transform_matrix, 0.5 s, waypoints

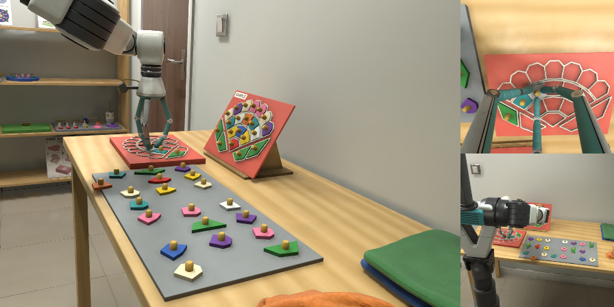R 590 23 816, 0 1 -100, 58 82 1, 19, tips 0 -17 199, 13 8 199, -14 8 199. Base. Camera 193 -1096 1125, 50 82 -26, 86 -50 6
matrix: -0.815 0.579 0.003 0.590 0.579 0.815 0.005 0.023 0.001 0.006 -1.000 0.816; gripper: 0.019; thumb: 0.000 -0.017 0.199; index: 0.013 0.008 0.199; middle: -0.014 0.008 0.199
base: 0.000 0.000 0.000

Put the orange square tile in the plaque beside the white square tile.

matrix: -0.834 0.552 -0.006 0.575 0.552 0.834 -0.007 0.006 0.001 -0.009 -1.000 0.851; gripper: 0.022; index: 0.015 0.009 0.199; middle: -0.015 0.009 0.199
